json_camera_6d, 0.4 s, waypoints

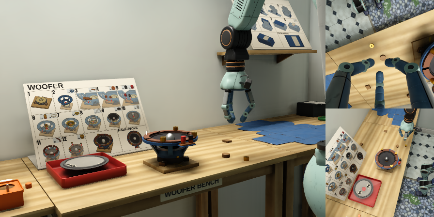R 233 30 1062, 3 99 14, -95 -2 33, 27, tips 0 -22 146, 18 11 146, -19 11 146. Base. Camera 321, -3 -99 -14
{"arm": {"position": [0.233, 0.030, 1.062], "rotation": [-0.325, 0.144, -0.935, -0.945, -0.022, 0.325], "gripper": 0.027, "thumb": [0.000, -0.022, 0.146], "index": [0.018, 0.011, 0.146], "middle": [-0.019, 0.011, 0.146]}, "base": [0.000, 0.000, 0.000]}

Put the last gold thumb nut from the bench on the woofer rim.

{"arm": {"position": [0.266, 0.074, 1.060], "rotation": [0.497, 0.110, -0.861, -0.867, 0.095, -0.488], "gripper": 0.027, "thumb": [0.000, -0.022, 0.146], "index": [0.019, 0.010, 0.146], "middle": [-0.019, 0.011, 0.146]}, "base": [0.000, 0.000, 0.000]}
